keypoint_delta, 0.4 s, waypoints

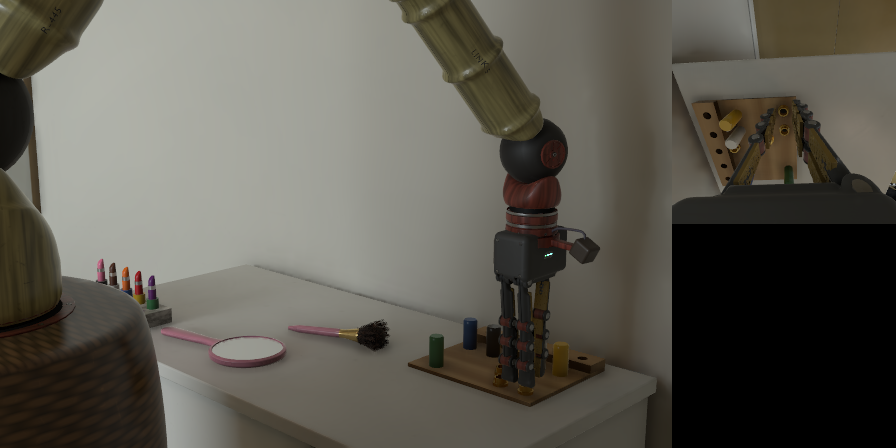R 243 430 1148, 1 100 0, -73 1 -69, 26. Base. Camera 477, 0 21 98, 100 1 0

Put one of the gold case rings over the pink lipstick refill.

R499500502 B500500500
